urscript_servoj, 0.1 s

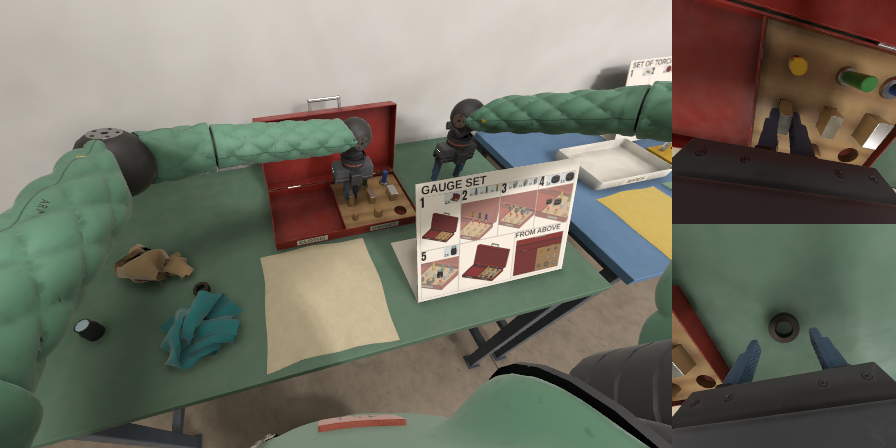R joints 99 66 -121 94 -88 67 -153, 756 -555 65, 0 0 -100, 0 -100 0, 69. L joints 81 5 -98 82 82 -80 79, 750 -227 60, 0 1 -100, 0 -100 -1, 16. Torso joints 758. Base. Head -14 49. Camera 141 -27 663, 63 -16 -76, -25 -97 0
servoj([1.7284, 1.1547, -2.1121, 1.6486, -1.5411, 1.1662, -2.6699]) # right
rq_move(96) # right
servoj([1.4187, 0.0821, -1.7169, 1.4320, 1.4274, -1.3960, 1.3750]) # left
rq_move(219) # left
set_torso([0.758])
set_base([0.000, 0.000, 0.0000])
set_head([-0.2490, 0.8491])

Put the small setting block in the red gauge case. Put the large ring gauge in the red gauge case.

servoj([1.4155, 0.0828, -1.7181, 1.4324, 1.4241, -1.3940, 1.3755]) # left
rq_move(233) # left
set_base([0.000, 0.000, 0.0005])
